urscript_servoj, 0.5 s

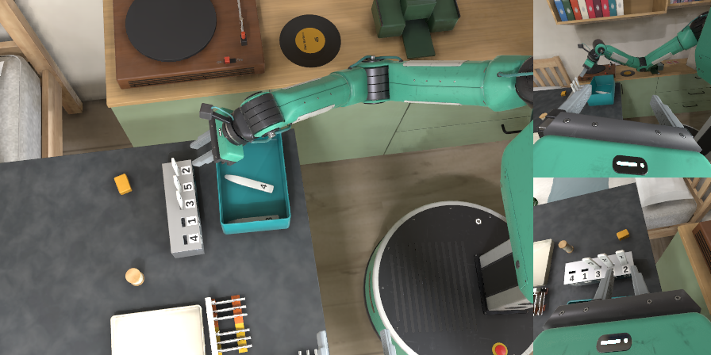R joints 49 24 -31 92 -153 81 24, 781 -212 158, 70 9 -71, 12 -99 -1, 32. L joints 25 32 6 118 -68 86 -52, 488 205 296, 5 -98 -17, -97 -1 -26, 110. Torso joints 592. Camera 644 269 1338, -1 -33 -94, -100 4 0
servoj([0.8542, 0.4126, -0.5339, 1.6062, -2.6666, 1.4206, 0.4210]) # right
rq_move(181) # right
servoj([0.4448, 0.5518, 0.0983, 2.0522, -1.1814, 1.5014, -0.9109]) # left
rq_move(0) # left
set_torso([0.592])

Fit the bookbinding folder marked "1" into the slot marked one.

servoj([0.9213, 0.3834, -0.6250, 1.3809, -2.6377, 1.2573, 0.3953]) # right
servoj([0.4475, 0.5527, 0.0984, 2.0532, -1.1803, 1.5011, -0.9076]) # left
set_torso([0.591])
